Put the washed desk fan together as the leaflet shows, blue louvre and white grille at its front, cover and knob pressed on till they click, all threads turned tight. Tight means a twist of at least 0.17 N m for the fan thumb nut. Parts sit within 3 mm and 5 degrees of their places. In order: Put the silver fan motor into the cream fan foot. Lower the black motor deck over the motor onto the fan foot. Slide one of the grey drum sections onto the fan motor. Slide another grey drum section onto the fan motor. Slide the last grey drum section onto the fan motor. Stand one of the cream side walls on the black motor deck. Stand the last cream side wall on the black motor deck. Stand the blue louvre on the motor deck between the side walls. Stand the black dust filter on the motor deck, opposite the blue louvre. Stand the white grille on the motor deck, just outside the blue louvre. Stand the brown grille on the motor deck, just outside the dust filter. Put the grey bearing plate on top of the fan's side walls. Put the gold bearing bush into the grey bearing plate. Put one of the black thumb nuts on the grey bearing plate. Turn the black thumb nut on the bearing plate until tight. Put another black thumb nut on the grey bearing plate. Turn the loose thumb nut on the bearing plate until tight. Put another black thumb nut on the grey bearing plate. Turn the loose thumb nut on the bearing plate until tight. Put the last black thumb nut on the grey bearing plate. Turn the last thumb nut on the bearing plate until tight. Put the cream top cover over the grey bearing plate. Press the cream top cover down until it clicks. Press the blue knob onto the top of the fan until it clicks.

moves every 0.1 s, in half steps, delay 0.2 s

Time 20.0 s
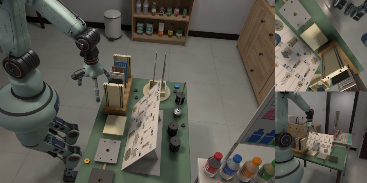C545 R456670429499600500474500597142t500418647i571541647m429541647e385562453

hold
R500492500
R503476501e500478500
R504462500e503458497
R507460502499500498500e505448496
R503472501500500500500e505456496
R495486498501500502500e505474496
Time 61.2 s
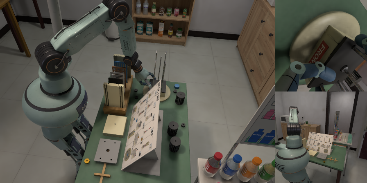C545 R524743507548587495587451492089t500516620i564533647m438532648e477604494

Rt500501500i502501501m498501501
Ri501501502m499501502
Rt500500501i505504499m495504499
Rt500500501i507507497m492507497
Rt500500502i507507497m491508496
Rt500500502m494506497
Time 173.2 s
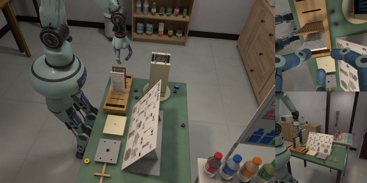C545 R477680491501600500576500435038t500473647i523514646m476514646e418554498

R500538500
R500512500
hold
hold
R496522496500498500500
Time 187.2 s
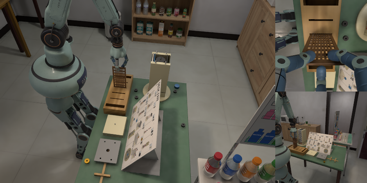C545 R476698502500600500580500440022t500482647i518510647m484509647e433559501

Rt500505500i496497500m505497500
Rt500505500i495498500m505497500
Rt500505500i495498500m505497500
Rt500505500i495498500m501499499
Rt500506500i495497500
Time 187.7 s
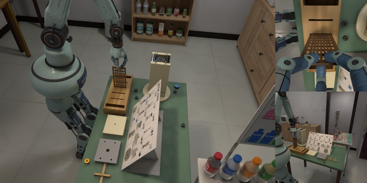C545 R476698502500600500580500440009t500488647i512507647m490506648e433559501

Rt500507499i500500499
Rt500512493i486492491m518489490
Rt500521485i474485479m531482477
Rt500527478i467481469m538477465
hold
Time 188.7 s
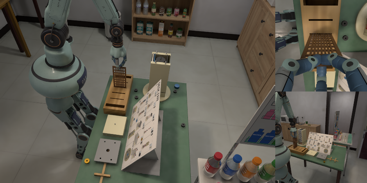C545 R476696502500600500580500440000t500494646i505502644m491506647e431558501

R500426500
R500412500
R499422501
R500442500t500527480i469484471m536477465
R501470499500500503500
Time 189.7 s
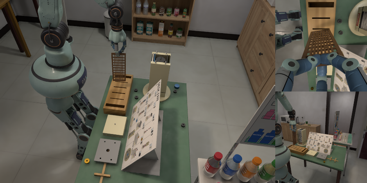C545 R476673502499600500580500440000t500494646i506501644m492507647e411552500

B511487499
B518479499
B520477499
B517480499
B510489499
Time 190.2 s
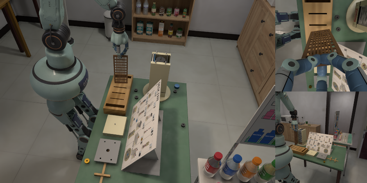C545 R482673493500600500580500440000t500494646i506501644m492507647e417552492

hold
R496498507
hold
hold
hold
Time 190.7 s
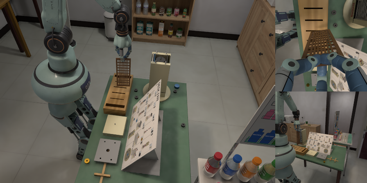C545 R483673491500600500580500440000t500494646i506501644m492507647e419552489

R500500500
hold
hold
hold
R516472502500512500500
R532442508500528500500
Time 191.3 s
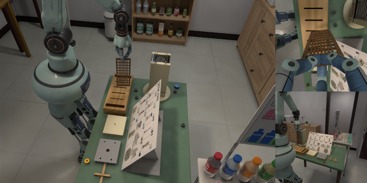C545 R483673490499600500580500440000t500494646i506501644m492507647e419552489

R546418511500540500500
R555404511500548500500
R561398511500550500500
R563396511500552500500
R566398511500556500500
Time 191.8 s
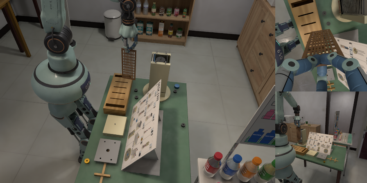C545 R493656492500600500560500420000t500494646i506501644m492507647e416552489

R569400511500558500500
R575406514500560500500
R582412516500562500500
R594430520501560499500
R607450525501556499500
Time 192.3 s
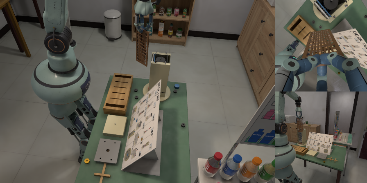C545 R514626496500600500505500400000t500494646i506501644m492507647e430555490

R614470529500556500500m535477466
R615490531500556500500
R598520528500552500500
R575546520501544499500
R541548511501526499500
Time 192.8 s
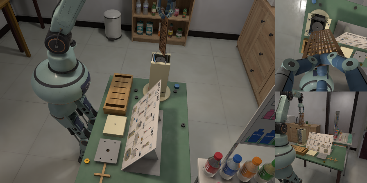C545 R540616502500600500457499410000t500494646i506501644m492507647e455567494

R514536503
R500518500499502499500
hold
hold
hold
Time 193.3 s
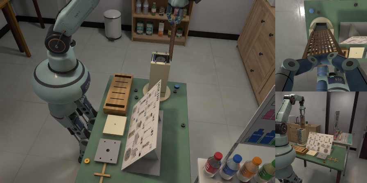C545 R550626505499600500439499421000t500494646i506501644m492507647e464574496

R503500500501508501500
R504500499500518503500
R507502499500522506500
R507502499500520506500
R504500499500512503500
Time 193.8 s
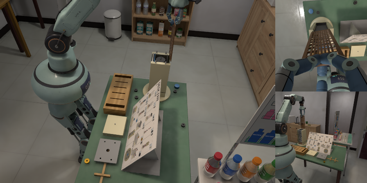C545 R550626505499600500434499425000t500494646i506501644m492507647e466576496

hold
hold
R500500500
hold
R499504499
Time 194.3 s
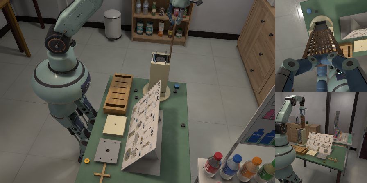C545 R551626505496600500427497432000t500494646i506501644m492507647e468578496

R497508497500502500500
R496510496
R497510497
R500510500
R501512501
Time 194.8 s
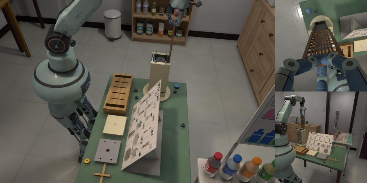C545 R551628504496600500427497432000t500494646i506501644m492507647e467577495

R500512500
R500510500
R500510500
R500512500
R500510500
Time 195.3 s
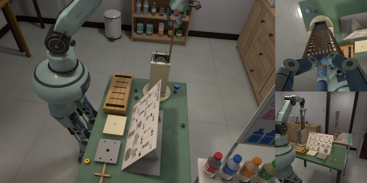C545 R551631504496600500427497432000t500494646i506501644m492507647e467577495

R500508500
R500504500
hold
hold
R500506500
R501512501
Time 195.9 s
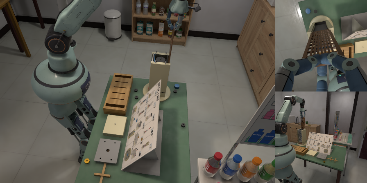C545 R551633504496600500427497432000t500494646i506501644m492507647e467577495

R501520501
R500532503499500501500
R501548501
R501566501
R501580501
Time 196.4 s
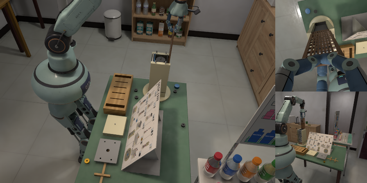C545 R551639504495600499427496432000t500494646i506501644m492507647e467577496

R500590500
R500592500
R500592500
R500586500
R500574500
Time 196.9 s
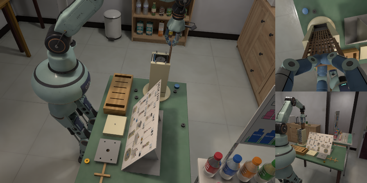C545 R551662505495600499427496432000t500494646i506501644m492507647e470580496

R500558500
R500540500
R500526500
R500516500
hold
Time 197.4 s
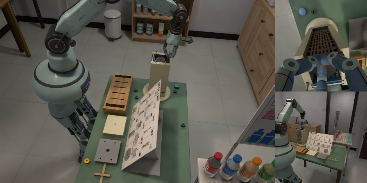C545 R551679505495600499427496432000t500494646i506501644m492507647e473584496

hold
hold
R500500500t500515491i482491488m520486486
Rt500500501i499500500m501500500
Rt500498500i502501500m498501500
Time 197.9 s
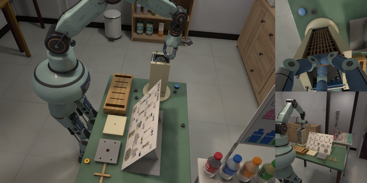C545 R551680505495600499427496432000t500494646i506501644m492507647e474584496

Rt500496499i503502499m497502499
Rt500490499i508506500m492504499
Ri508507501m491503499
Rt500492501i507507502m493502500
Rm498500500
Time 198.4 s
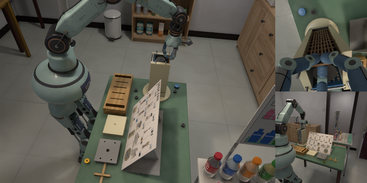C545 R551680505496600499427496432009t500488646i510503644m488509647e474584496

Rm500499500
hold
hold
R500462500
R500430500
R499446499
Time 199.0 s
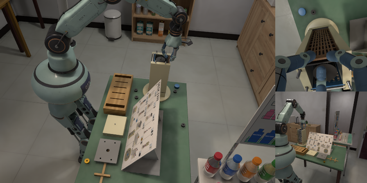C545 R551680505496600499427496432024t500480647i517510646m482510647e474584496

R500482500
hold
hold
R500500500t500489500i509506500m490506500
Rt500481501i513507501m487507501
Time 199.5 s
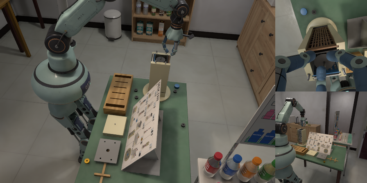C545 R551670505496600499427496432024t500480647i517510646m482510647e471581496

Rt500472503i519511504m481511504
Rt500472502i519511503m481511503
Rt500477500i519511501m481511501
Rt500482499i519511499m481511499
Rt500487499i519511498m481511498
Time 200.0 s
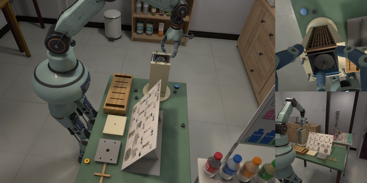C545 R551670505496600499427496432076t500449650i537521650m462522650e471581496

Rt500491500i514508499m485508498
Rt500493500i510506499m489506499
Rt500493500i508504499m492505499
Rt500493499i507504499m494504499
Rt500493499i506504499m494504499
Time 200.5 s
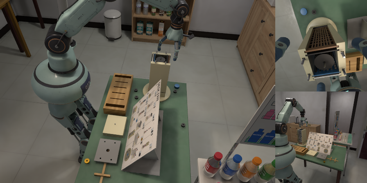C545 R551670505496600499427496432120t500432649i558533648m440534648e471581496

R497500497500496500500t500493499i505503500m494503499
R482498481500482500500t500494499i505503500m494503499
R463498461500464500500t500494498i505503499m496502499
R441496435500444500500i504503499
R424496418501426501500
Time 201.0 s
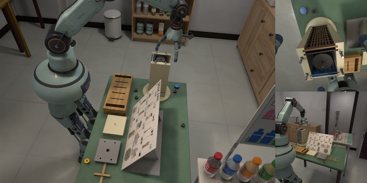C545 R549670503495600499431496428142t500420647i568539647m430540647e470580495

R420500411501418501500t500499500
R421506409500418503500i501500500
R426512408500418503500
R428518405500418503500
R430526404500418503500
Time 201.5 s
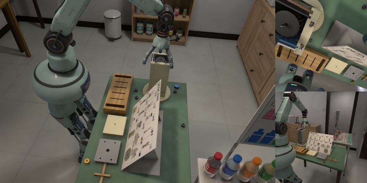C545 R530670482496600498490497400142t500416646i572542646m428541646e455567487

R431530402501416501500
R436532404500418500500
R436536404499418501500
R436542404499416501500
R438544407500418503500
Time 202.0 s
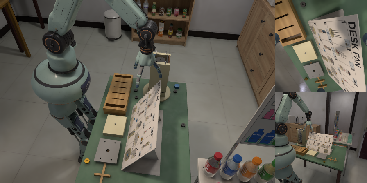C545 R511677455498600497563499423142t500416646i572542646m428541646e446562478

R438550407500418503500
R441556410499418501500
R442562414499416501500
R445564420500418503500
R448568423499418501500
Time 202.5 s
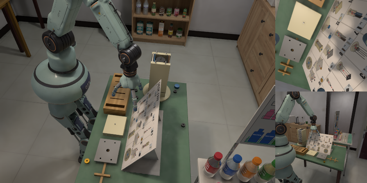C545 R492692427500600498600500498142t500416646i572542646m428541646e445566463

R452570427499418501500
R453572431499418501500
R455574433499418501500
R456576434500418503500
R457576438500420503500
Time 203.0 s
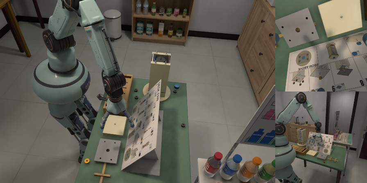C545 R478711408501600499572500569142t500416646i572542646m428541646e448577444

R460584444500426500500
R467592451500438500500
R481584471499464501500
R496564490497488500500
R503536500
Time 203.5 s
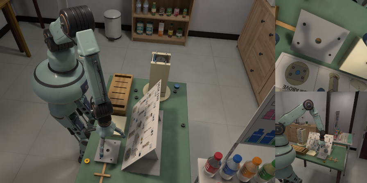C545 R467734393500600501515499599142t500416646i572542646m428541646e450594426

hold
hold
R500500500500500500500
R500504500t500502500i499499500m501500500
R499524501500498500500
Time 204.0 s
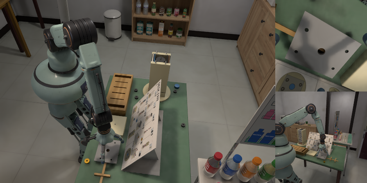C545 R467740392500600500513500599142t500416646i572542646m428541646e451598425

R499544501500496500500
R500546500
R500536500
R500520503
hold
